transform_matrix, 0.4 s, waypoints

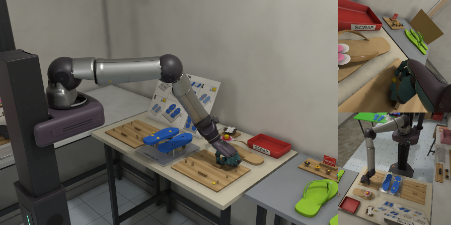R 598 -290 -5, 0 0 -100, 34 -94 0, 13, tips 17 27 107, 18 66 108, 6 43 74, -10 40 66, -22 39 59. Base. Camera -463 -1082 800, 63 68 -38, 73 -69 -3
matrix: 0.940 0.340 0.003 0.598 0.340 -0.940 -0.002 -0.290 0.002 0.003 -1.000 -0.005; gripper: 0.013; thumb: 0.017 0.027 0.107; index: 0.018 0.066 0.108; middle: 0.006 0.043 0.074; ring: -0.010 0.040 0.066; little: -0.022 0.039 0.059
base: 0.000 0.000 0.000

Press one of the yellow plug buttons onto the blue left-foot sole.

matrix: 0.940 0.341 0.003 0.598 0.341 -0.940 -0.002 -0.291 0.002 0.003 -1.000 -0.005; gripper: 0.004; thumb: 0.017 0.032 0.107; index: 0.019 0.058 0.108; middle: 0.006 0.043 0.075; little: -0.021 0.039 0.059
